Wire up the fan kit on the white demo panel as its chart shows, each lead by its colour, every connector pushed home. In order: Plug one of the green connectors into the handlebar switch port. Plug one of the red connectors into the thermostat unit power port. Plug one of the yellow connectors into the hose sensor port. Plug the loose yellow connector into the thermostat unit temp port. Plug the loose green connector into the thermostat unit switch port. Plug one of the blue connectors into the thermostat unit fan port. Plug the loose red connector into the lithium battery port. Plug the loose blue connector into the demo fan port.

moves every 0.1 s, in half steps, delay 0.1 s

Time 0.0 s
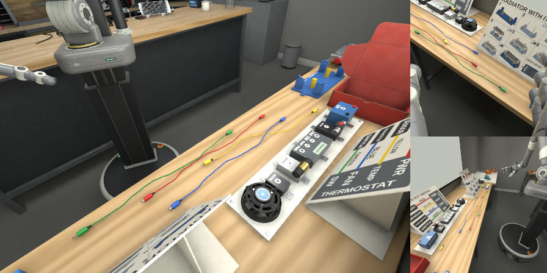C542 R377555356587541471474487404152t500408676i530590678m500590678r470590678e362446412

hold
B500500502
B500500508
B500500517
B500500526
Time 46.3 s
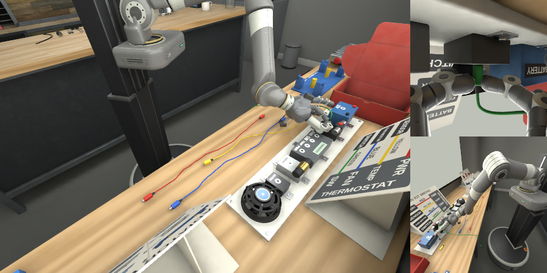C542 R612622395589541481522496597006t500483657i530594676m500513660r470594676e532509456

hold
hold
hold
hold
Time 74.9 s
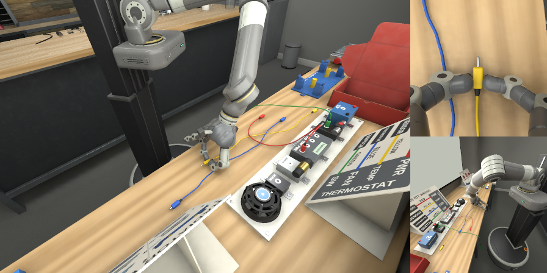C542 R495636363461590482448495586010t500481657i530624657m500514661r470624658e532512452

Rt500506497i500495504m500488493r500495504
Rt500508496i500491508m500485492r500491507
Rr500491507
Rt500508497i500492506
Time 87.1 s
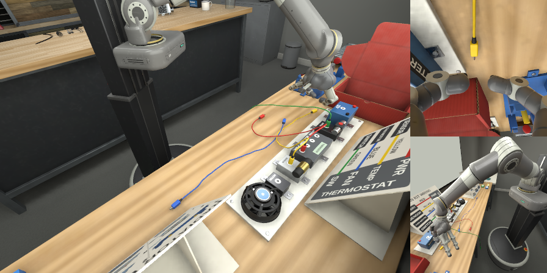C542 R618622435534591524455493589022t500476658i530625657m500522660r470624657e529500463

hold
R501500498
R500498500
hold
R500508500498498499500
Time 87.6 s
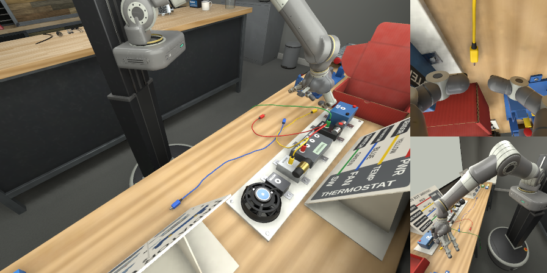C542 R618624435535591524455493589022t500476658i530625657m500522660r470624657e530501463

R501522498
R501534498500496500500
R501536498501496498500
R502532497
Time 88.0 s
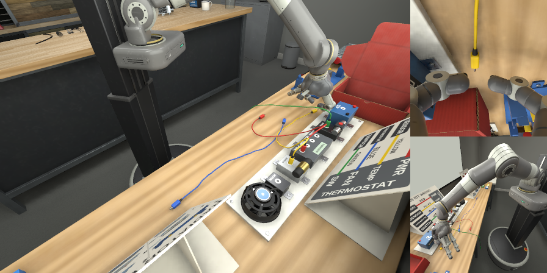C542 R618629435535591524453494588021t500477658i530625657m500522660r470624657e531505462

R502526497500498500500
R500516500
R496508507t500498500
R493504512
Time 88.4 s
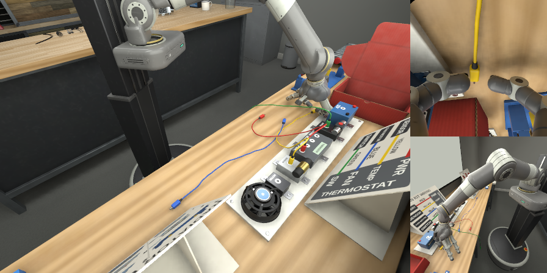C542 R618634435535590524453495588021t500477658i530625657m500522660r470624657e532507462

R491502515t500499500
R491506518
R492510516
R492510514502500501500t500501500
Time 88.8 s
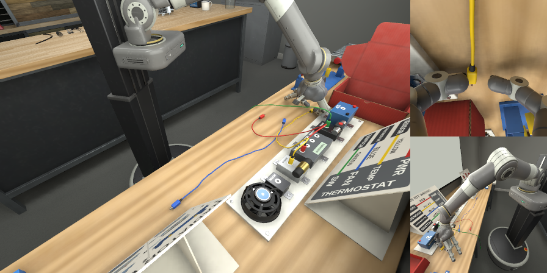C542 R616634439535590524453495588023t500475658i530625657m500522660r470624657e531506463

R492506514
R494494510
R498482503
R502476497
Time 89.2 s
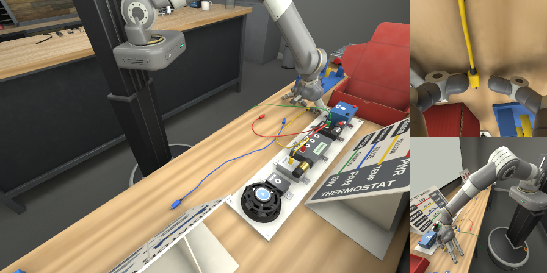C542 R615634441535590525453494588022t500476658i530625657m500522660r470624657e531504465

R503476495
R502482497
hold
hold
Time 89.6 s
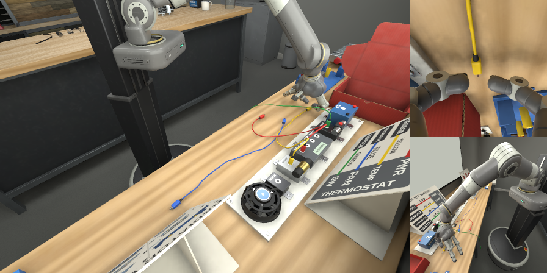C542 R615630440535590525453494588022t500476658i530625657m500522660r470624657e530502465

hold
R497508498500484500500
R493518496500472500500
R497522493502480501500
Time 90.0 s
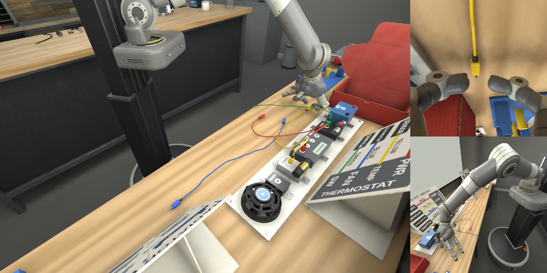C542 R615632440532590528443494582022t500476658i530625657m500522660r470624657e531504462

R499520497
R499518502500500500500
R500514500
hold
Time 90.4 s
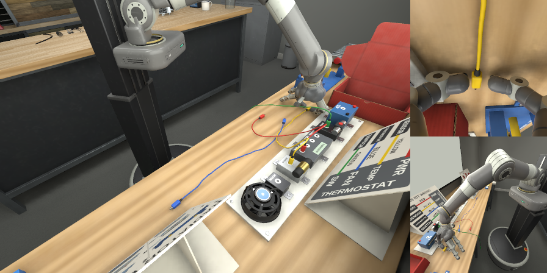C542 R615636440531590529441494580021t500477657i530625657m500522660r470624657e532508460

hold
Rt500503501m500496500
hold
Rt500504501m500495500
Rm500495500
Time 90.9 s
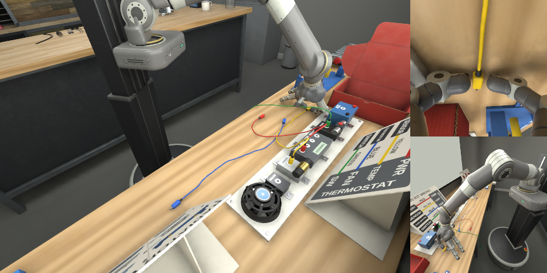C542 R615636440531590529441494581016t500479657i530625656m500519660r470624657e532508460

Rt500503500m500495500
Rt500503500m500495500
Rt500499500m500499500
Rt500501499i500497503m500496497r500498502
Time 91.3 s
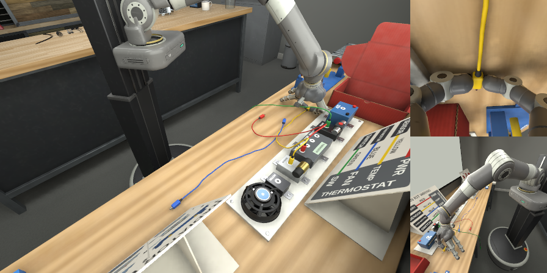C542 R615636440531590529441494581010t500481657i530625656m500515660r470624657e532508460

Rt500504497i500493506m500490494r500493506
Rt500507496m500487492
R499504502i500493506m500488494r500492506
R500504500t500508497i500492506r500492506
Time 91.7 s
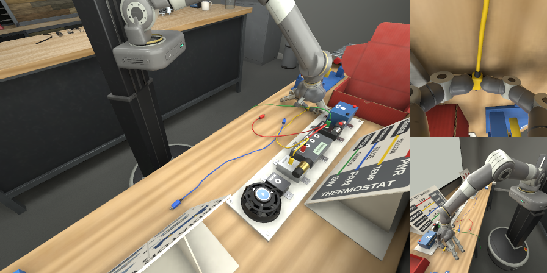C542 R614636440530590530441493580007t500482656i530623658m500512658r470617663e532508460

Rr500492506
Rt500508497i500492506m500488494r500492505
Rr500492505
R501502498i500492506r500492505
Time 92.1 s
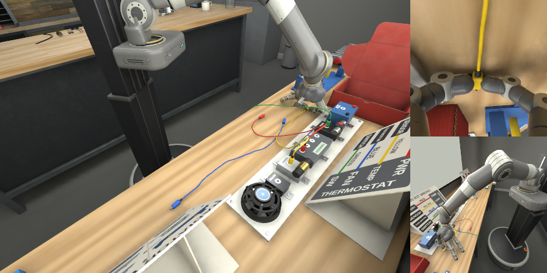C542 R614636440530590530441493580007t500482657i530621660m500513659r470608670e532508460

R498488499497500498500r500492505
R497468498493498500500r500492504
R490448496486492503500i500492506r500495502
R485438493480488506500t500507497i500492505m500489495r500497501
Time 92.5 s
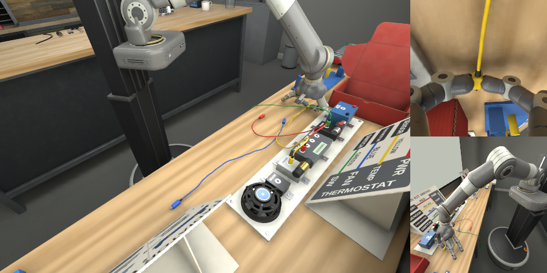C542 R613630439528592526439496579007t500482657i530613665m500513659r470598675e530503463

R479440492475486510500t500506498i500492505m500490496r500496502
R476444490471484513500t500507497i500492505m500489494
R475450487469484512500t500508496i500492505m500487493r500497501
R473452486469484512500i500492505
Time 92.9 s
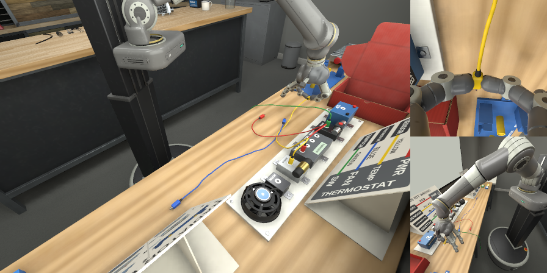C542 R608617437519598509430507571007t500482657i530604672m500513659r470595676e526494475

R473456483468482513500t500509496i500491504m500486493
R472460481468482513500e484504568
R470462480468484513500e483512574
R470462480468484513500e481510566
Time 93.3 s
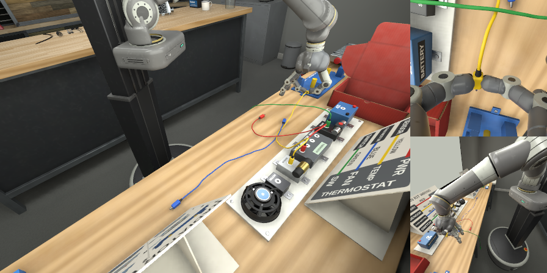C542 R601608432510599488420515558007t500483657i530595676m500513660r470594676e522493489

R469460474468484513500e482518564
R467460466468484513500e481522561
R465460462468484513500e480514551
R464458455468482513500e481508542
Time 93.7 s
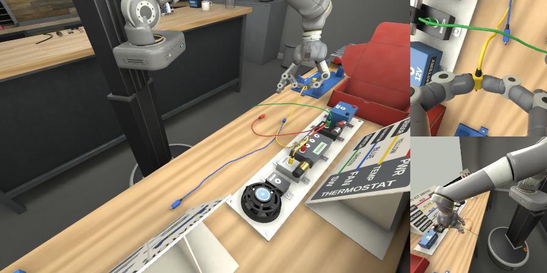C542 R594599425504594467412519543007t500483657i530595676m500513660r470594676e518495501

R461456441468482513500
R461458429468484513500
R462464420469484512500
R464470413469484512500
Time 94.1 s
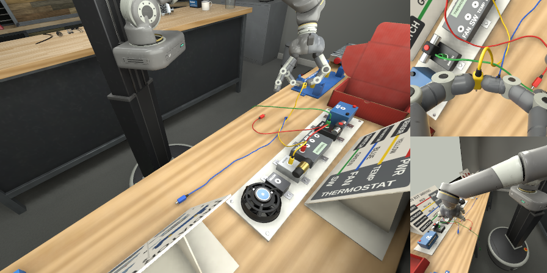C542 R585590409501585447405518526007t500483657i530595676m500513660r470594676e515496507

R471478410468484513500
R480490410468484513500
R489502418468484511500
R496510425468484511500
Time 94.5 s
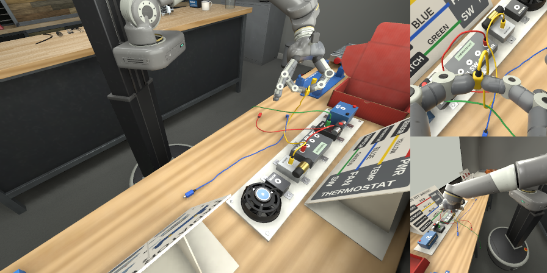C542 R580587390502570429401513510007t500483657i530595676m500513660r470594676e517504508

R499522432469484512500
R504532437469482512500
R506544445470482510500e511616509
R509554451471484508500
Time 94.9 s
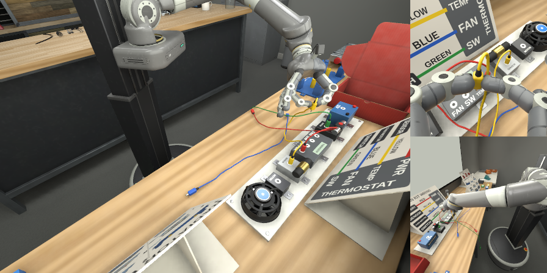C542 R581593375506553416400504495007t500483657i530595676m500513660r470594676e521524509

R508562460477488507500
R506570471482490506500e490622496
R502564482489494503500e486604496
R501548494e486574496
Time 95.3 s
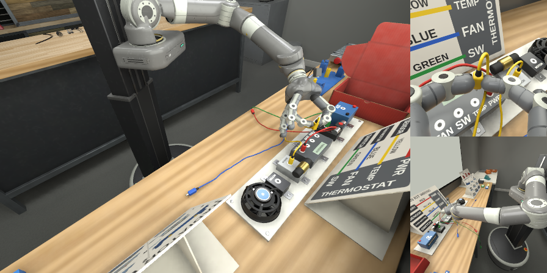C542 R582607369510542410401498488007t500483657i530595676m500513660r470594676e520549508

R501528498498498499500i500499501e492538498
Rt500508496e497510501
Rt500506497m500488494
Rt500504499m500493497r500499501
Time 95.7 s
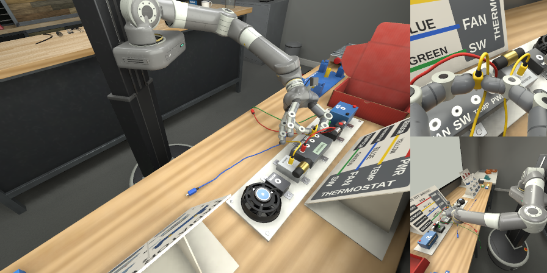C542 R582610368511541409401498488007t500483657i530594676m500513660r470594676e519554507

hold
Rt500504498
hold
Rr500501499
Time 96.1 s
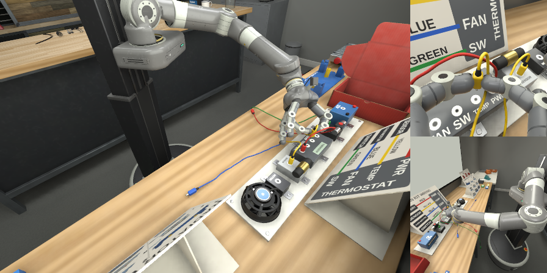C542 R582610368511541409401498487008t500482658i530594677m500513660r470594677e519554507

hold
hold
hold
hold
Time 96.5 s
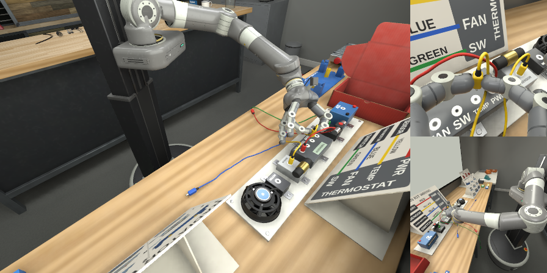C542 R582610368511541409401498487008t500482658i530594677m500513660r470595676e519554507

hold
R500502500
R499512502t500507497i500502499m500489495r500501500
R497522501t500508496m500487493
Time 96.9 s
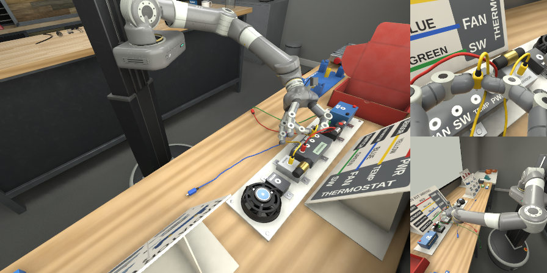C542 R582611369511541409401498487008t500482658i530594676m500513660r470595676e519555507

R499526502i500501500
R499524502r500499500
R500520500e500506496
R500514500e502498497
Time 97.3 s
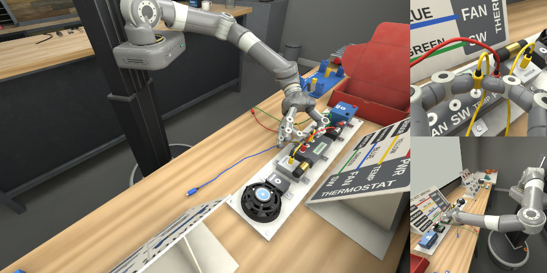C542 R582616369511541409401498487007t500482658i530595676m500513660r470595676e518558507

R500512500e502498497
R500510500e502500497
R500510500e501502498
R500510500e498506499
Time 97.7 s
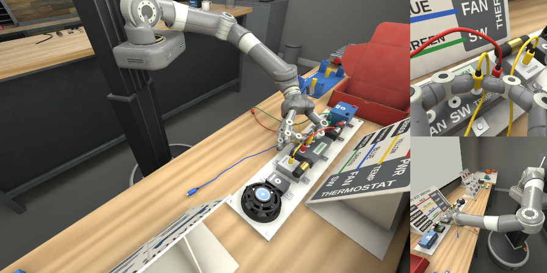C542 R582619369511541409401498488007t500482658i530595676m500513660r470595676e518559506

Rt500509495i500499500m500486492e498504499
Rt500510495m500483491
Rt500512494m500481489
Rt500513493m500479487
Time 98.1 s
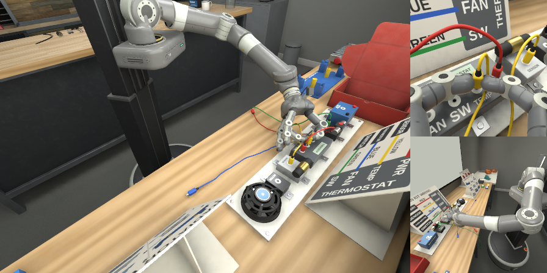C542 R582619369511541409401498487007t500483658i530594677m500513660r470595676e518559506

Rt500515491m500476484
R498508499t500516490m500474483e501502498
R498512499e502500497
R500516500e503500495
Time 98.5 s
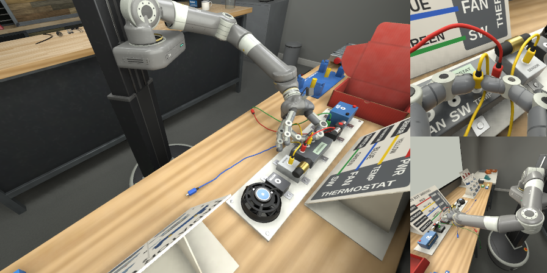C542 R582620369511541409401498487006t500483657i530594676m500513660r470595676e519559506

R500516500e502502497
R498518499500500500500e499508497
R498520499e500508496
R499524497e499510495
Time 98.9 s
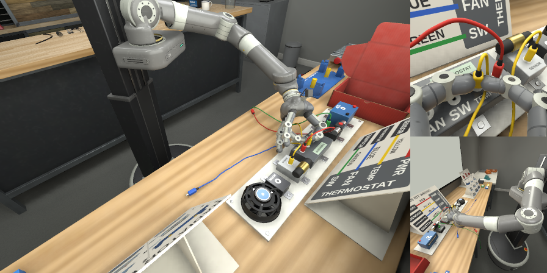C542 R582621369511540409401499487006t500483657i530594676m500513660r470595676e519558505

R499526497e499512495
Re500508496
R498520499
hold
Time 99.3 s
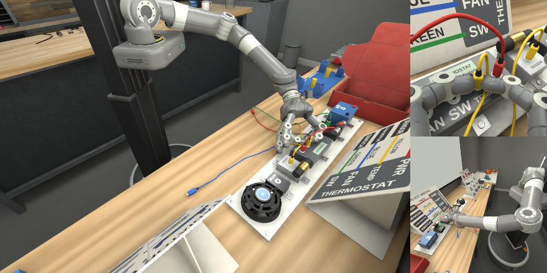C542 R582622369511541409401499487006t500483657i530594676m500513660r470595676e519558505

hold
R498514499
R498508499
R498502499e493512503
R498498499e493514503
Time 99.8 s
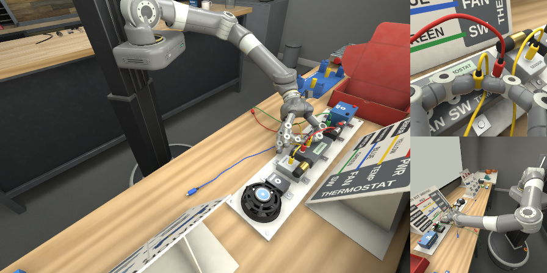C542 R582622369511541410401498487006t500483657i530594676m500513660r470595676e519558505

R498498499
R498498499t500514492m500476485r500499501
Rt500511494i500497501m500481489r500497502
Rt500508496m500486492r500496502
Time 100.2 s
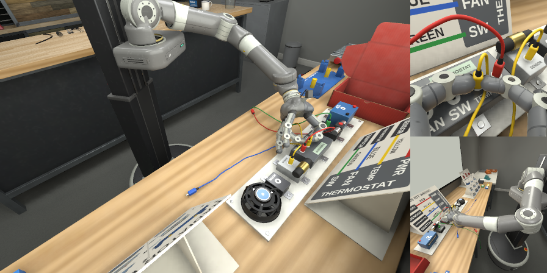C542 R582622369511541409401498487006t500483657i530594677m500513660r470594677e519559505

Rt500509496i500498501m500485492r500498501
R500500500t500505497i500508496m500490494r500508496
Rt500499499i500521489m500501498r500520489
Rt500494501i500529482m500508500r500524486e504494498
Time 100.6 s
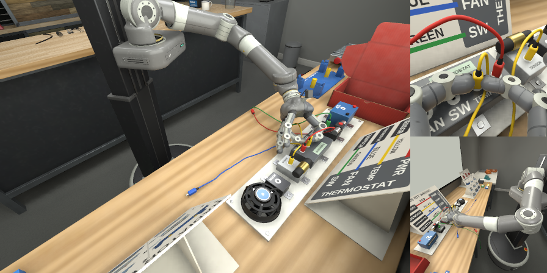C542 R582621369511541409401498488008t500482658i530599674m500513660r470599674e519559505

R500502500t500493501i500523485m500509500
Rt500493501i500514490m500509501r500514490
Rt500497500i500507494r500511492
Rm500504500
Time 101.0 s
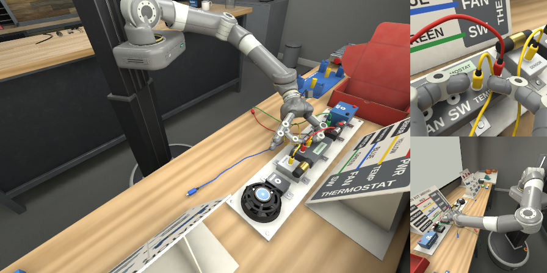C542 R582622369511541409401498487023t500476658i530623658m500522660r470621660e519558505

hold
R499498502t500497500m500506500
R499490513t500495500m500508500r500502498
R498478529t500495500m500508500e486494527
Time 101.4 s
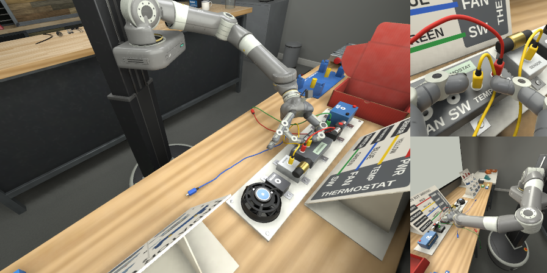C542 R582621370511541409401498487030t500474658i530625657m500527660r470623659e519558506

R495462546m500504500e477490542
R493450557m500499500e470482552
R493440569500498500500m500496500e460480562
R494432576497492501500e448482569
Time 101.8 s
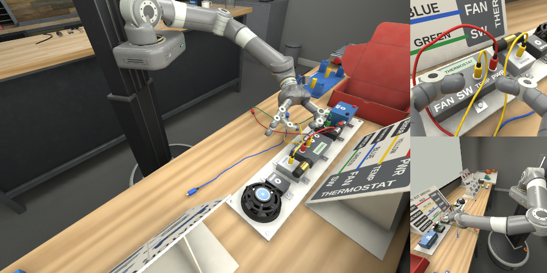C542 R581610382512541410401499486036t500471658i530625657m500530660r470623659e512554518

R492438575496480500500e441474574
R491450569495470497500e443452571
R490462562495466497500e446446561
R492474556494464499500e455442547
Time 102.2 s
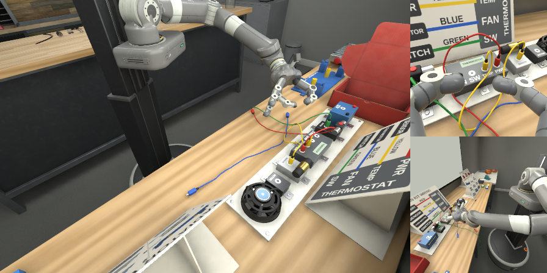C542 R580598398532538413406499466034t500470658i530625657m500528660r470623659e500544533

R493482554492464498500
R494488555493464496500
R494492555496464495500
R493496554496462495500
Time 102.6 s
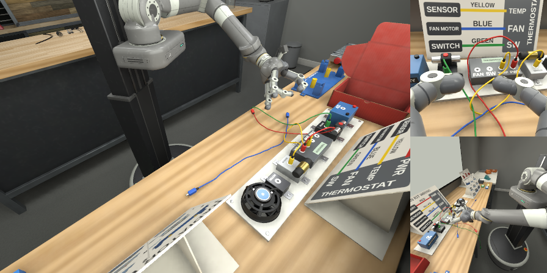C542 R579595411556533424419499441034t500470658i530625657m500527660r470623659e493529539

R493500557496462495500e497440498
R492502559496462495500e506440490
R491504560497464493500e513446482
R491506560499464495500e517458480
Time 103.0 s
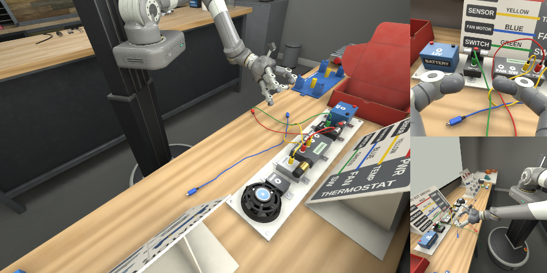C542 R578595425576528442439499420034t500470658i530625657m500527660r470623659e493516538

R488510565499462495500e521472478
R485516571499460495500e522486479
R481522577499462495500e520496482
R477528584499464495500e520500486
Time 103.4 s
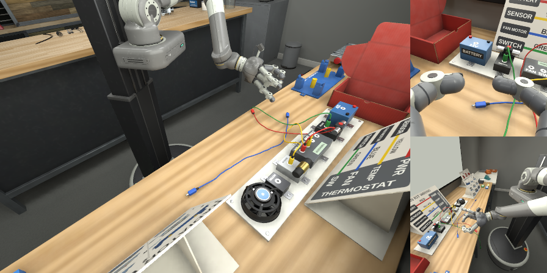C542 R574598442591524465464499407034t500470658i530625657m500527660r470623659e497511534

R472534588499472495500e504512500
R466540590500482496500e477526523
R461548586501494498500
R457556579501508503500
